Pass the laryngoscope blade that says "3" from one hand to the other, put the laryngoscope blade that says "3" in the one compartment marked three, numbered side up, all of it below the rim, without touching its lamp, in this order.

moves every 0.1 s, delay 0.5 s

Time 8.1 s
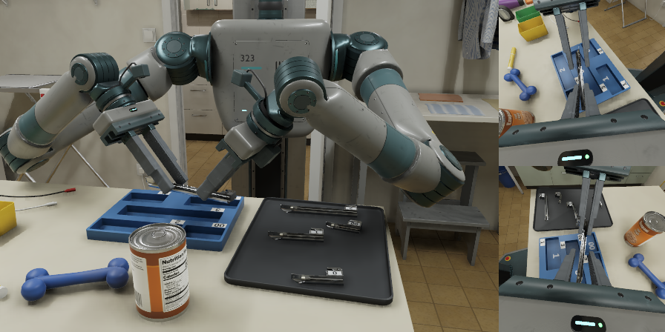C519 R470574438558575469453500412032e372570495 L484574430442575531547500588012e588568441

hold
hold
R500499501 L501498501500500500540
R496501504500498500500 L504492499
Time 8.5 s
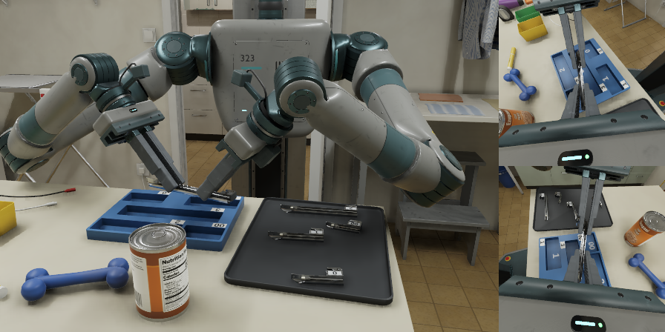C519 R470574438558575469453500412012e372571495 L484574430442575531547500588012e588568441

R490504507500495500500 L509483497
R482510512500492500500 L516472493
R477515515499489500500 L523464490
R477520516499488500500 L528460486
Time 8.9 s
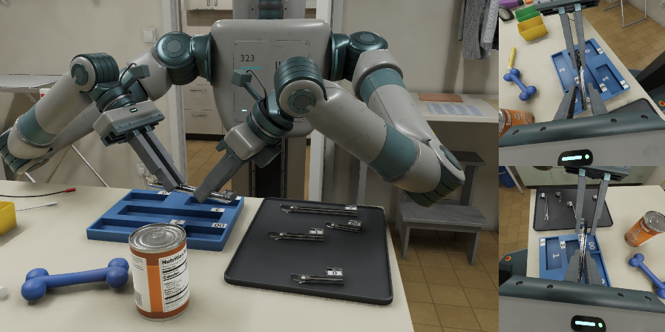C519 R471574438558575470453500412012e372570495 L484574430442576531547500588044e588568441

R481522513499488500500 L532459485e519470492
R488519510500490500500 L532462484e524465492
R494515506500493500500 L530468485
R498508503 L524475489
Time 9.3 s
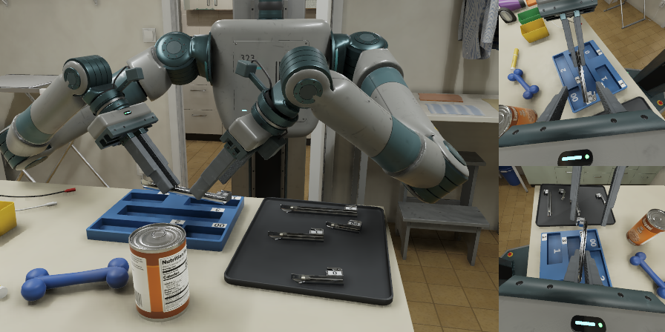C519 R467576440560575473458501409012e370570499 L487569429442575531547500588070e589565440

L517483493
R500501501 L510490496
L505495499
hold
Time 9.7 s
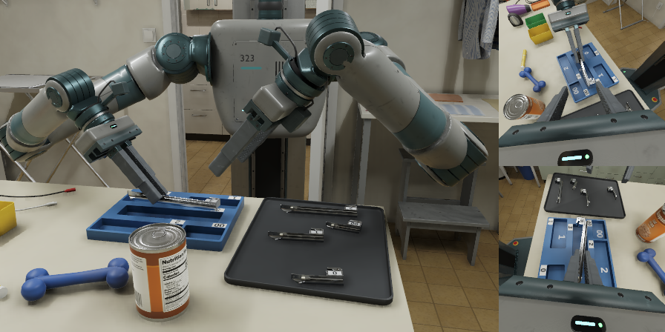C519 R461582444563575480470500405012e365569510 L496557424442576531547500588070e595556437

hold
hold
hold
hold
